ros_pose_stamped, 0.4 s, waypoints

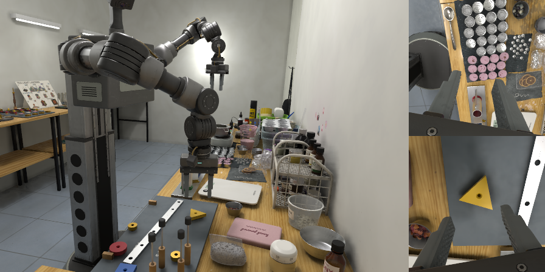R 546 -303 90, 0 0 -100, -94 -33 0, 59. L 400 350 370, 0 0 -100, 98 -18 0, 40. Base. Camera 803 -1037 461, -31 92 -24, 95 32 4
right_pose: {position: {x: 0.5463, y: -0.3034, z: 0.0898}, orientation: {x: -0.816, y: 0.579, z: 0.000, w: 0.001}}
right_gripper: {position: 0.0585}
left_pose: {position: {x: 0.3997, y: 0.3502, z: 0.3703}, orientation: {x: 0.768, y: 0.641, z: 0.000, w: 0.000}}
left_gripper: {position: 0.0398}
base: {forward: 0.0000, left: 0.0000, turn_left: 0.000}

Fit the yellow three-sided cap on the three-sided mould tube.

right_pose: {position: {x: 0.5519, y: -0.3120, z: 0.0583}, orientation: {x: -0.816, y: 0.579, z: -0.002, w: 0.002}}
right_gripper: {position: 0.0598}
left_pose: {position: {x: 0.3994, y: 0.3504, z: 0.3704}, orientation: {x: 0.768, y: 0.641, z: 0.000, w: 0.000}}
